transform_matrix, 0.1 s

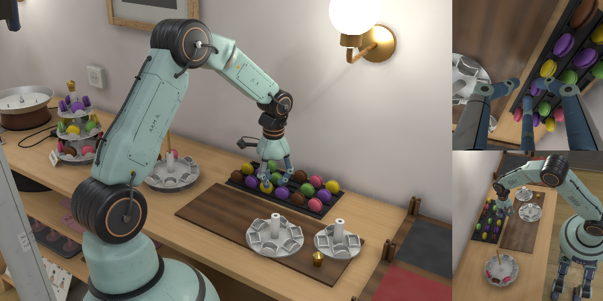R -104 -522 932, 1 -2 -100, -6 -100 2, 31, tips 0 -24 147, 20 12 147, -20 12 146. Base. Camera -681 469 1656, 53 -70 -48, -80 -59 -1
matrix: 0.998 -0.059 0.006 -0.104 -0.059 -0.998 -0.019 -0.522 0.007 0.019 -1.000 0.932; gripper: 0.031; thumb: 0.000 -0.024 0.147; index: 0.020 0.012 0.147; middle: -0.020 0.012 0.146
base: 0.000 0.000 0.000

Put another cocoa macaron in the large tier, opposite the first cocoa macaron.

matrix: 1.000 0.023 0.000 -0.148 0.023 -1.000 -0.010 -0.544 0.000 0.010 -1.000 0.927; thumb: 0.000 -0.023 0.147; middle: -0.020 0.011 0.146
